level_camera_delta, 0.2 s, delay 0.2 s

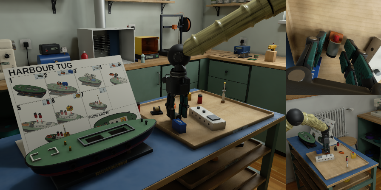R 134 365 874, 0 100 -1, 94 0 35, 42. Camera 407, 0 31 95, 100 1 0

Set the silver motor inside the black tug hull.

R500500500500500500458
